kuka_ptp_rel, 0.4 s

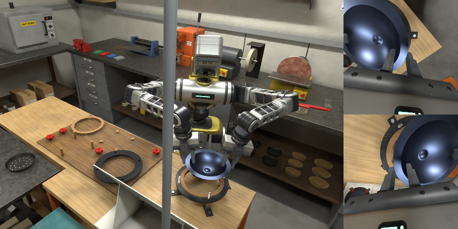R joints 108 21 -98 74 -66 84 -127, 512 -49 156, 0 21 -98, 0 98 21, 28. L joints 111 29 -103 79 -64 83 -132, 511 109 155, 0 -20 -98, -2 98 -20, 27. Torso joints 381. Base. Camera 1288 -49 823, -86 -8 -51, -11 99 3

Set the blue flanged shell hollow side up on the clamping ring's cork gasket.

R: GRIP(25.2)
L: PTP_REL {A1 0.02, A2 0.18, A3 0.00, A4 0.18, A5 -0.03, A6 0.03, A7 0.00}
L: GRIP(24.7)
SET_base({forward 0.0, left 0.0, turn_left -1.56})
